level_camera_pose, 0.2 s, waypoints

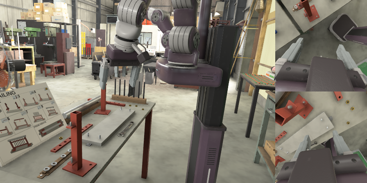R -115 248 1467, 0 100 -5, 68 4 73, 62. L -55 133 635, -16 94 30, 87 -1 49, 94. Base. Camera 527, 1 24 97, 100 -5 0
R471562617500600495568504573062 L486533409484594530587499549094 B500500500

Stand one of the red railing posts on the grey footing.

R461560614499600491588505546062
